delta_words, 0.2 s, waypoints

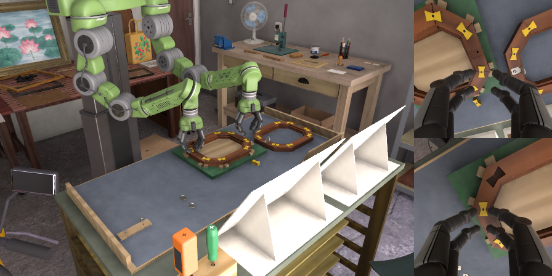R -74 683 1225, 0 100 0, 96 0 30, 18, tips 19 -17 146, 18 17 147, -18 14 146, -18 -13 146. L 166 648 1316, 0 100 0, 95 0 30, 31, tips 19 24 146, 18 -23 147, -18 -24 147, -18 24 147. Base. Camera 1633, -1 46 89, 100 2 0

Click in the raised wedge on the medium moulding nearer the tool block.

R right 0 close 3t500502500i500498500m500500501r500501501 L right 0 open 1t500500501i500500500r500500500 B500500500
